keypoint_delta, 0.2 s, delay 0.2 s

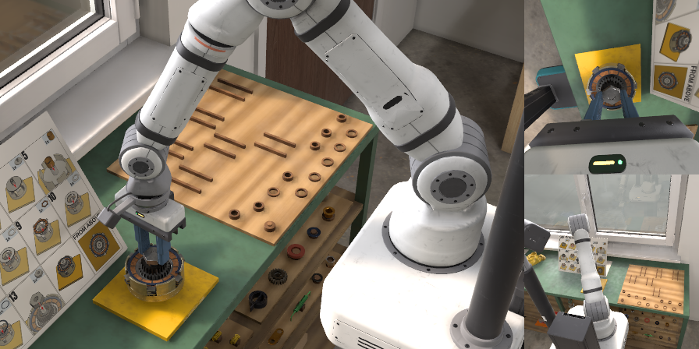R -161 1085 1027, 0 100 0, -83 0 56, 31. Base. Camera 1192, 1 66 75, 100 -2 0

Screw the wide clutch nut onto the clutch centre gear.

R501503499462501486537501514 B500500500
